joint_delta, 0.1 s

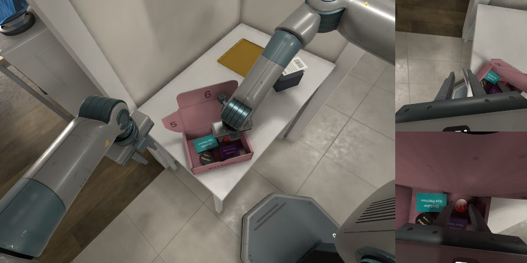R joints 96 1 -118 104 -102 70 -52, 530 58 824, 21 -9 -97, -38 -93 0, 49. L joints 116 57 -120 111 -82 73 -106, 578 341 983, 9 -4 -99, 40 -91 8, 40. Torso joints 692. Base. Camera 267 304 1539, 44 -21 -88, -58 -81 -10

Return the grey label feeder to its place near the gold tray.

R512501510505513507497500 B500500500
